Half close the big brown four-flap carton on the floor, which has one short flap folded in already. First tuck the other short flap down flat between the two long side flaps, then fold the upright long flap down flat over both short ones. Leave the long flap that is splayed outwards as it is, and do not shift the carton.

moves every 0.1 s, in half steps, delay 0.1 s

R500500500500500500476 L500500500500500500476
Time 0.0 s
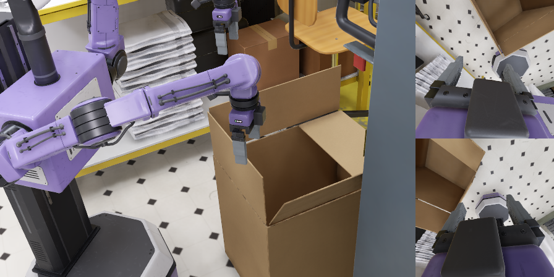C536 R503696500500600500464500407094e424648473 L495682615500600500464500407094e419607587

R497506503500500497500 L503506503499500499500
R491514508502498493473 L508516509499500496461e510502496
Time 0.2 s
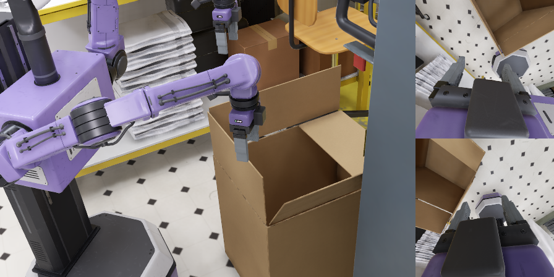C536 R503696500500600500464500407070e424648473 L495682615500600500464500407072e419607587

R484532518504494483500 L516536518498500491500e523508490
R478550529507488475477 L527556527496500487477e538514482
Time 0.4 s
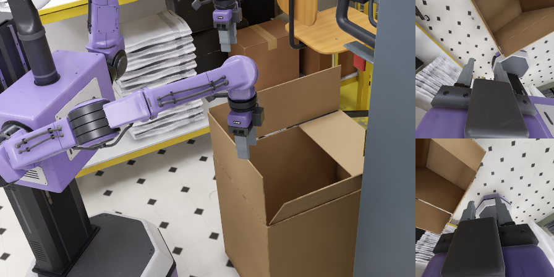C536 R502698501503600500464501407047e423647471 L496684616501600499464500407047e419607588

R473566539508486468500 L534574531495500483500e547516492
R471574543510484464477 L538586533492498480476e552518498
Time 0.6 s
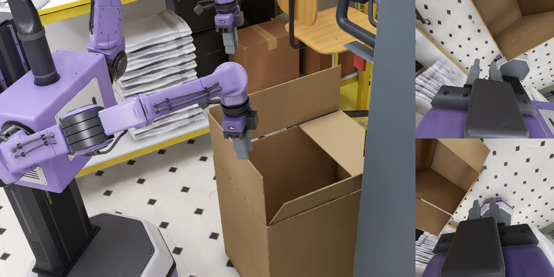C536 R500703503511599502468506405024e421646464 L499689618505600498464500407024e422608586

R473580544510484461500 L537592531492498477500e551516511
R477584543510484461500 L536594527492498477500e548516526
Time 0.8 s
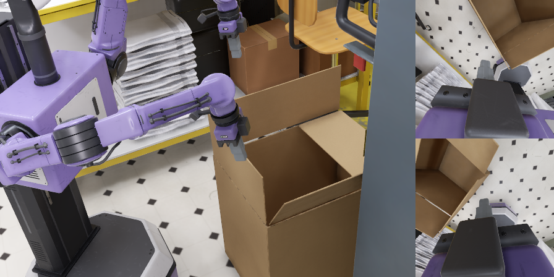C536 R498710507522597505473511404000e419647456 L502697621511599495464499407000e427610586

R481586542511484462500 L533594521494498479500
R484586539511484462500 L532596517494498479500
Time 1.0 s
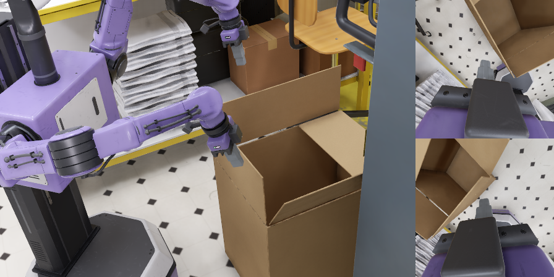C536 R496717511534594509480517404000e417650451 L506705623518598493464500407000e432611588

R487588536510484461500 L531598515492498477500
R490590534510484461500 L528600512492500477500
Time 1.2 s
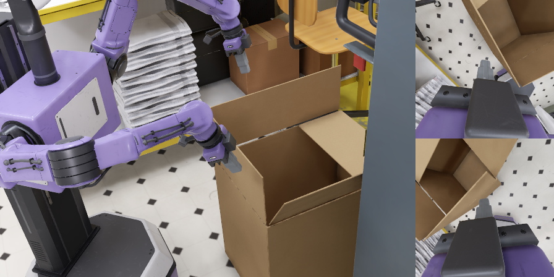C536 R495725514544589514487522403000e416653447 L508714625524597491465500406000e435612592

R493586534509484462500 L527596508494500479500
R495582530509484465500e508568485 L524590505494500481500e532530590
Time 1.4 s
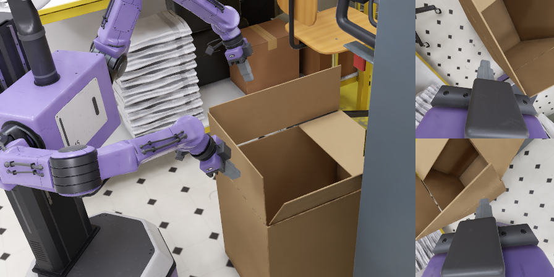C536 R494733517553582519495526404000e416657445 L511723626530595488465500406000e439614600

R498566524507486472500e506568486 L521572502495498483500e525530580
R499548514505490479500 L514552501496498487500
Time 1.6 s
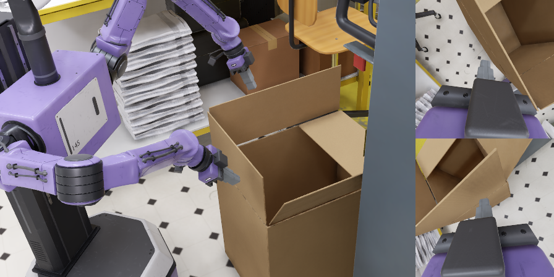C536 R493742521562575525504529404000e417666443 L514732626536592486465500406000e443618611

R501526507 L508528500
L503512500499500496500
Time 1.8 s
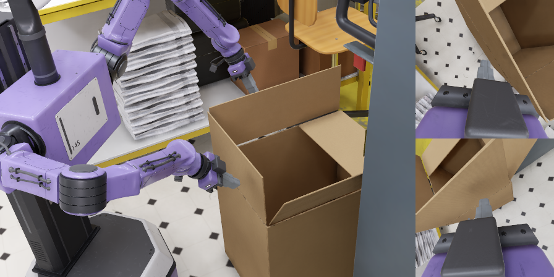C536 R493745522564572527507530405000e417670442 L515736626539591486466500406000e444620615

R500504500500500497500
hold
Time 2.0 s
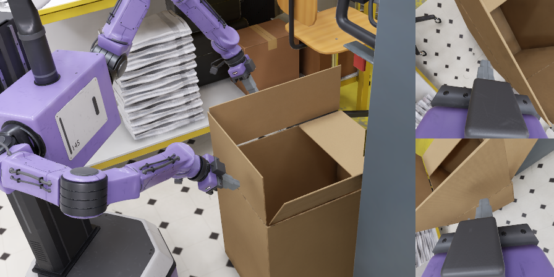C536 R493745522565571527507530405000e417670442 L515736626540591486465500406000e444620616

hold
R503500500
